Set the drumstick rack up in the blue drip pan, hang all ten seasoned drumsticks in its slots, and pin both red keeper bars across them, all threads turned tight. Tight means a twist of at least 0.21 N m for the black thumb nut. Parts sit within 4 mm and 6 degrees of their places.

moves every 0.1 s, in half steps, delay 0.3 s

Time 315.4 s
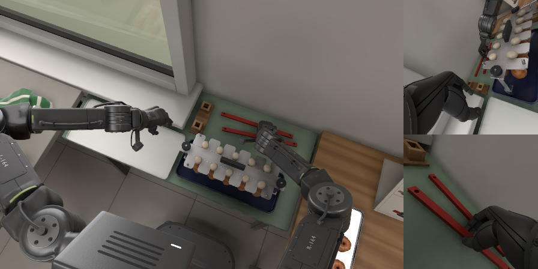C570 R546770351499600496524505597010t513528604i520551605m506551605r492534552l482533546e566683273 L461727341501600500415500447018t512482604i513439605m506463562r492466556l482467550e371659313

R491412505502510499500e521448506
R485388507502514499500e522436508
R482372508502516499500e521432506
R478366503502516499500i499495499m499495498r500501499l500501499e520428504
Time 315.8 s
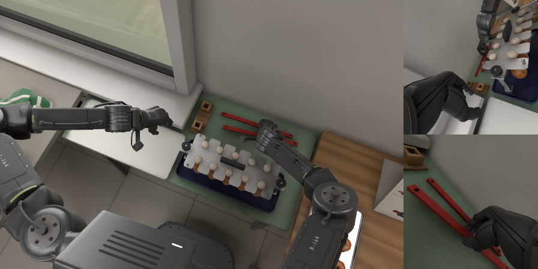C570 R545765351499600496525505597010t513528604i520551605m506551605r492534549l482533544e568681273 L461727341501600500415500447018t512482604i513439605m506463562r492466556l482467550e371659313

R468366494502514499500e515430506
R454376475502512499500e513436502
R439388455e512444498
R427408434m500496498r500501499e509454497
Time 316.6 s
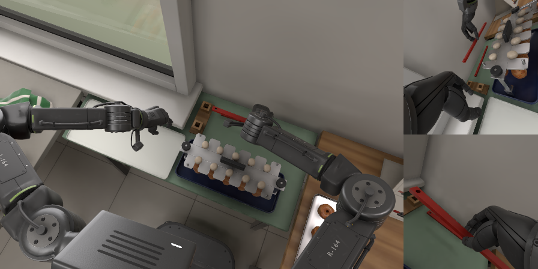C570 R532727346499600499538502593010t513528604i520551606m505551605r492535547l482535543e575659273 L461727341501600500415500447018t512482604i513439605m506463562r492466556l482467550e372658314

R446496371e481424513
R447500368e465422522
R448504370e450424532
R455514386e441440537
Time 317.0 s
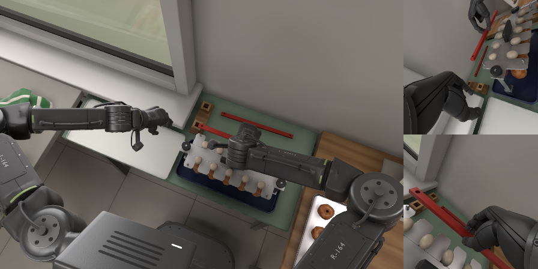C570 R521722327499600499538501593010t513528604i520551606m505551605r492535547l482535543e576651272 L461727341501600500415500447018t512482604i513439605m506463562r492466556l482467550e371659313

R467528410e437464538
R480532441e451486531
R491524467e473496520
hold
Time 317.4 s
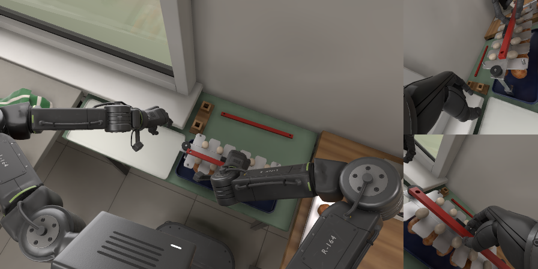C570 R513724307499600499537501593010t513528604i520551606m505551605r492535547l482535543e569640276 L461727341501600500415500447018t512482604i513439605m506463562r492466556l482467550e372659314

hold
hold
hold
hold
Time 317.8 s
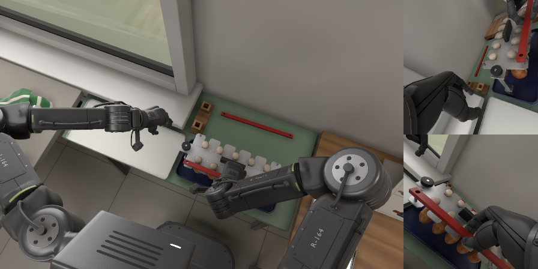C570 R511728302499600498538502593010t513528604i520551606m505551605r492535547l482535543e563638280 L461727342501600500415500447018t512482604i513439605m506463562r492466556l482467550e372659314

hold
R501500497t500508498r499501500
R501502497504498501500
R501504497505498503500
R501506497507498502500
hold
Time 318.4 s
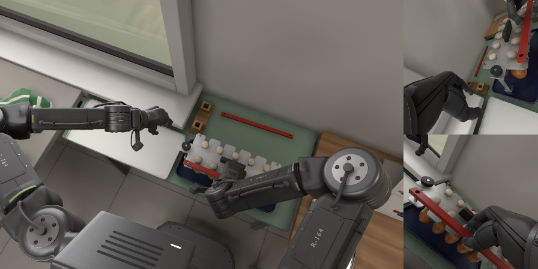C570 R511728302499600498537502593010t513528604i520551606m505551605r491536547l482535543e563638280 L461727341501600500415500447018t512482604i513439605m506463562r492466556l482467550e372659314

hold
R501502497
R501506497
R501508497
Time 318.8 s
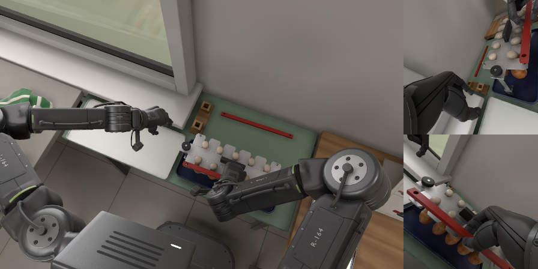C570 R511729302498600501536500593010t512528605i520551606m505551605r491536547l482535543e563639280 L461727341501600500415500447018t512482604i513439605m506463562r492466556l482467550e372659314

R501508497
R501506497
hold
hold
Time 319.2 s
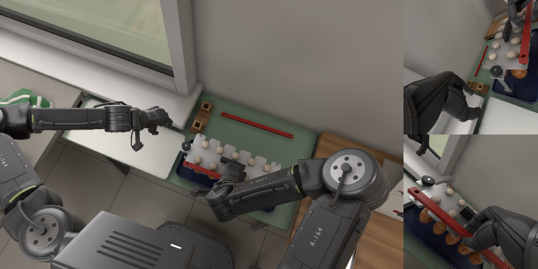C570 R511730302498600501537500593010t512528605i520551606m505551605r491536547l482535543e563640281 L461727341501600500415500447018t512482604i513439605m506463562r492466556l482467550e372659314

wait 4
R501498497501500502500
R501496497
R501496497501502502500
hold
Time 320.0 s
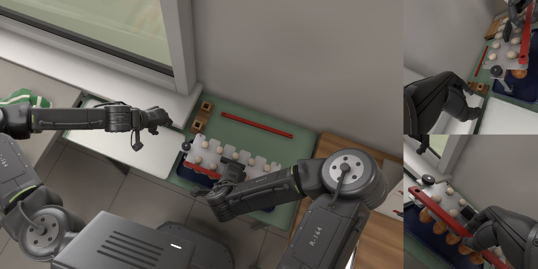C570 R511731302498600501537500593010t512528605i520551606m505551605r491536547l482535543e563641281 L461727341501600500415500447018t512482604i513439605m506463562r492466556l482467550e372659314

R499498498499500498500
R497500499496500493500
hold
hold
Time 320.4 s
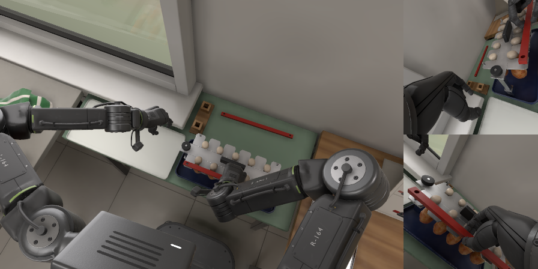C570 R511730302498600501537500593010t512528605i520551606m505551605r491536547l482535543e564641280 L461727341501600500415500447018t512482604i513439605m506463562r492466556l482467550e372659314

hold
hold
hold
hold
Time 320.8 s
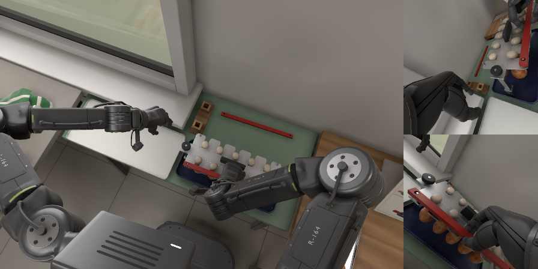C570 R511730302501600499537500593010t512528605i520551606m505551605r491536547l482535543e562641282 L461727342501600500415500447018t512482604i513439605m506463562r492466556l482467550e372659314

hold
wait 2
R501490497e496480499
R501482497e491468499
R501474497e489456498
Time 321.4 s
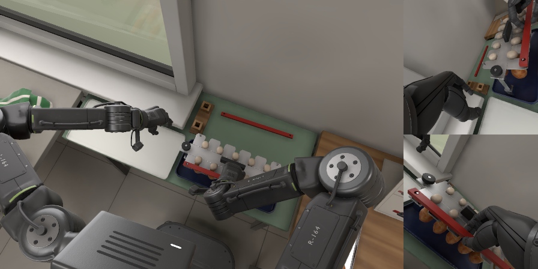C570 R511730302501600499537500593010t512528605i520551606m505551605r491536547l482535543e562641282 L461727341501600500415500447018t512482604i513439605m506463562r492466556l482467550e372659314

R501474497e484460497
R501480497
hold
hold
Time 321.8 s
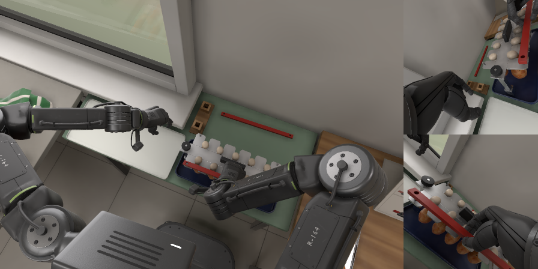C570 R511728302500600499537500593010t512528605i520551606m505551605r491536547l482535543e561637281 L461727341501600500415500447018t512482604i513439605m506463562r492466556l482467550e372659314

hold
hold
hold
hold
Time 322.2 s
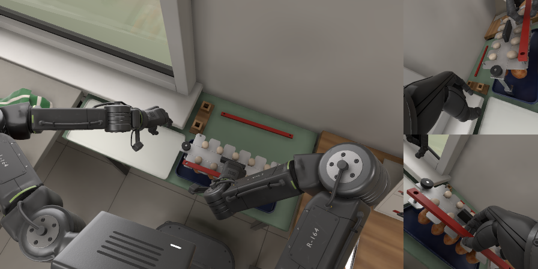C570 R511726302501600499537501593010t512528605i520550606m505551605r491536547l482535543e559633281 L461727341501600500415500447018t512482604i513439605m506463562r492466556l482467550e372659314

R501502497
R501506497503500501500
R501508497503502503500
R501508497
R503508497501502504500
R501508497501502504500
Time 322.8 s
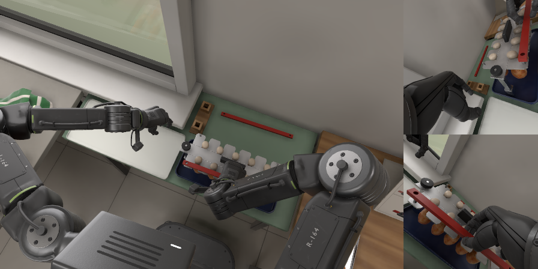C570 R511726302500600499537500593010t512528605i520550606m505551605r491536547l482535543e560634281 L461727341501600500415500447018t512482604i513439605m506463562r492466556l482467550e372659314

R501506497
hold
R501504497
R501506497
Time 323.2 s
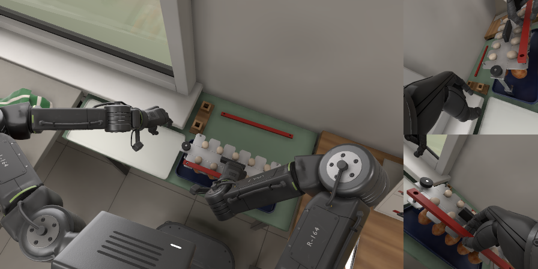C570 R511728302498600501538500592010t512528605i520550606m505551605r491536547l482535543e560636281 L461727341501600500415500447018t512482604i513439605m506463562r492466556l482467550e372659314

R501508497
R501508497
R501506496
hold
